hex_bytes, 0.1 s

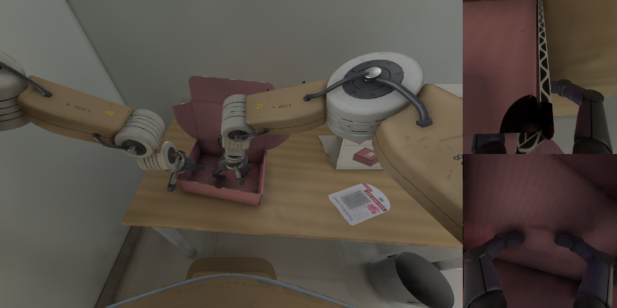R 1 499 319, -5 99 13, -97 -2 -23, 41, tips 0 -30 131, 0 28 132. L -147 486 352, 10 87 49, -98 0 20, 5, tips 0 11 127, 0 -10 127. Base. Head 0 49. Camera 503, 0 76 65, 100 0 0

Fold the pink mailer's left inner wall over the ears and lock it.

800800800800800800FFF80084E7C98007C17947FD7FC803800800800FFF800800800800800800800800800800800
